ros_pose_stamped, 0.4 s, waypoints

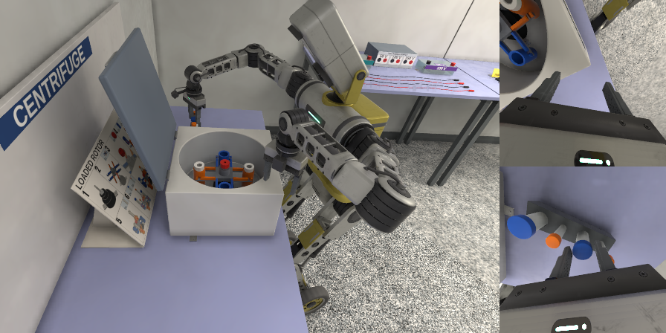R 410 -464 858, 0 0 -100, 37 -93 0, 42. L 289 160 1002, 0 0 -100, -57 82 0, 80. Base. Camera 644 703 1585, -32 -70 -64, -94 34 10
right_pose: {position: {x: 0.4104, y: -0.4644, z: 0.8585}, orientation: {x: -0.983, y: -0.186, z: 0.000, w: 0.001}}
right_gripper: {position: 0.0419}
left_pose: {position: {x: 0.2892, y: 0.1598, z: 1.0023}, orientation: {x: -0.299, y: 0.954, z: 0.001, w: 0.000}}
left_gripper: {position: 0.0801}
base: {forward: 0.0000, left: 0.0000, turn_left: 0.000}

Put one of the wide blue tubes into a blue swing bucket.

right_pose: {position: {x: 0.4104, y: -0.4645, z: 0.8640}, orientation: {x: -0.983, y: -0.186, z: 0.000, w: 0.001}}
right_gripper: {position: 0.0313}
left_pose: {position: {x: 0.2889, y: 0.1596, z: 1.0025}, orientation: {x: -0.299, y: 0.954, z: 0.001, w: 0.000}}
base: {forward: 0.0001, left: 0.0000, turn_left: 0.000}
